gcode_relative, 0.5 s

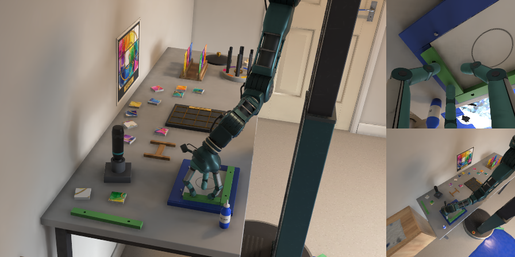R 219 451 45, 0 2 -100, -83 -55 -1, 43, tips 0 -30 152, 25 14 152, -27 15 151. Base. Camera 35 1629 916, 17 -86 -48, -97 -23 8

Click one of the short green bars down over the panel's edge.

G91 G1 X-0.7 Y0.1 Z-3.4 A0.0 B0.0 C0.0 S36.5
M100 (thumb) 0.0 -1.9 0.5
M100 (index) 2.3 1.6 1.2
M100 (middle) -1.7 1.6 0.4
